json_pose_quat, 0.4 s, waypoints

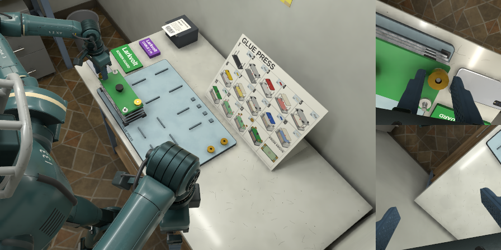R 404 -102 437, 0 0 -100, 0 100 0, 110. L 160 572 113, 0 0 -100, -64 77 0, 35. Base. Camera 393 -297 1054, 7 54 -84, 100 -8 4
{"right": {"position": [0.404, -0.102, 0.437], "rotation": [0.000, 0.001, 1.000, 0.000], "gripper": 0.110}, "left": {"position": [0.160, 0.572, 0.113], "rotation": [0.001, -0.338, 0.941, -0.001], "gripper": 0.035}, "base": [0.000, 0.000, 0.000]}

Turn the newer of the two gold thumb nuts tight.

{"left": {"position": [0.160, 0.573, 0.109], "rotation": [0.001, -0.612, 0.791, -0.001]}}
